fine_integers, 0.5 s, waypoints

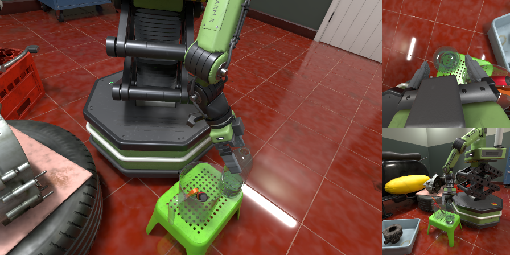R 377 233 333, 18 52 -84, 94 -33 0, 89. Camera 776 16 798, -73 14 -67, 8 99 12
37656,23255,33307,-22253,-15788,-6624,8927

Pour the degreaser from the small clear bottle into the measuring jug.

38151,24826,29659,-22151,-15521,-6991,8927
